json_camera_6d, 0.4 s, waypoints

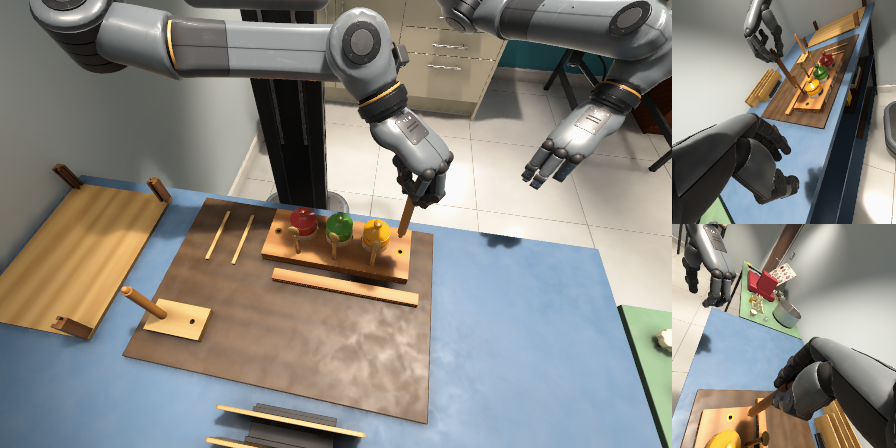R 125 -52 495, 6 61 79, 73 51 -45, 7, tips 16 33 124, 24 54 125, 6 58 125, -14 43 56. L 385 -100 598, 1 55 83, 73 -58 37, 32, tips 17 -23 123, 26 -71 124, 6 -71 124, -13 -40 66. Base. Camera 631, 0 -55 -83
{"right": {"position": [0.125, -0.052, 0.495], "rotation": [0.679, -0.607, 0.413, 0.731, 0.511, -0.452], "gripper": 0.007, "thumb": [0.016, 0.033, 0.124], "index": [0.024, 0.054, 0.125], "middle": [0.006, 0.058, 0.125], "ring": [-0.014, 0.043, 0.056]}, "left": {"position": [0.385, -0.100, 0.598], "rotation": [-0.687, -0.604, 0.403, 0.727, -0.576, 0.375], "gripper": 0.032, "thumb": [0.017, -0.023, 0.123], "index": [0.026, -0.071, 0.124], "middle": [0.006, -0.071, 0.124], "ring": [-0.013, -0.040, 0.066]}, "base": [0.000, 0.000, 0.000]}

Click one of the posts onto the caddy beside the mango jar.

{"right": {"position": [0.140, -0.025, 0.546], "rotation": [0.679, -0.608, 0.411, 0.731, 0.507, -0.457], "gripper": 0.000, "thumb": [0.017, 0.044, 0.120], "index": [0.024, 0.049, 0.123], "middle": [0.006, 0.050, 0.121], "ring": [-0.013, 0.043, 0.056]}, "left": {"position": [0.385, -0.100, 0.598], "rotation": [-0.687, -0.605, 0.403, 0.727, -0.576, 0.375], "gripper": 0.032, "thumb": [0.017, -0.022, 0.124], "index": [0.026, -0.071, 0.124], "middle": [0.006, -0.071, 0.124], "ring": [-0.013, -0.041, 0.067]}, "base": [0.000, 0.000, 0.000]}
